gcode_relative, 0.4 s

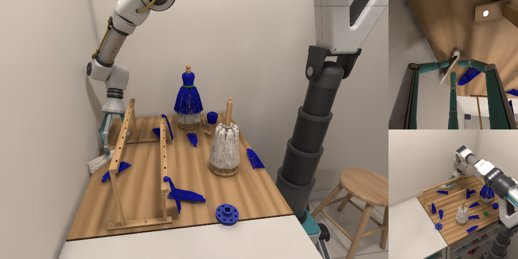R -17 -810 30, 45 -15 -88, 59 80 16, 25, tips 0 -19 199, 17 9 199, -16 9 199. Base. Camera 710 -595 518, -86 13 -49, 14 99 1

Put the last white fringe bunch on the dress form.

G91 G1 X0.8 Y0.0 Z-1.9 A0.0 B0.0 C0.0 S18.7
M100 (thumb) 0.0 1.3 -0.8
M100 (index) -1.9 -1.7 0.0
M100 (middle) 1.8 -1.3 -0.9
